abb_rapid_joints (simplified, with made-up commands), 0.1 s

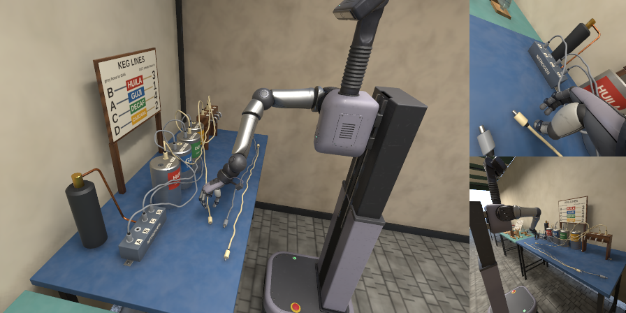R joints 92 -6 48 81 44 40 -73, 491 170 72, 0 10 -100, 94 33 3, 19, tips 13 24 104, 20 56 106, 5 55 105, -8 34 56. Torso joints 808. Base. Camera 286 931 726, 14 -87 -48, -98 -18 5
MoveAbsJ [92.2,-6.2,47.8,81.3,44.5,39.6,-72.8], v10, fine, tool0;
g_MoveTo 19.0;
Set_thumb [12.8,23.7,104.2];
Set_index [20.4,55.5,105.8];
Set_middle [5.4,55.1,105.3];
Set_ring [-8.3,33.7,55.7];
Set_torso [808.3];
Set_base [0.0,0.0,0.0];

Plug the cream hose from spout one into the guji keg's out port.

MoveAbsJ [88.1,-7.7,46.5,77.2,41.7,38.6,-71.7], v200, fine, tool0;
g_MoveTo 19.3;
Set_thumb [12.8,23.4,104.3];
Set_index [20.1,55.3,106.0];
Set_middle [5.4,55.0,105.1];
Set_ring [-8.3,34.2,55.6];
